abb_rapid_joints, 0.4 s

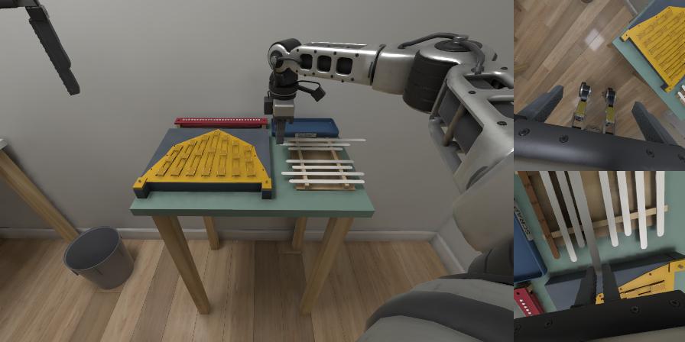R joints 96 50 -102 68 -84 85 -41, 533 -373 76, 0 0 -100, -85 52 0, 11. L joints 131 15 -108 72 -51 98 -127, 456 65 321, 0 0 -100, 0 -100 0, 110. Torso joints 385. Base. Head -31 41. Camera 112 -44 416, 64 -39 -66, -52 -85 0
T_ROB_R: MoveAbsJ [96.2,50.4,-101.8,68.3,-83.6,85.2,-41.4], vmax, fine, tool0;
T_ROB_R: g_MoveTo 10.9;
T_ROB_L: MoveAbsJ [131.3,15.4,-107.6,71.9,-50.9,98.0,-126.9], vmax, fine, tool0;
T_ROB_L: g_MoveTo 110.0;
Set_torso [385.1];
Set_base [0.0,0.0,0.0];
Set_head [-31.2,41.0];

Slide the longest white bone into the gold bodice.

T_ROB_R: MoveAbsJ [96.7,50.6,-101.7,69.0,-83.9,85.3,-40.8], vmax, fine, tool0;
T_ROB_R: g_MoveTo 0.0;
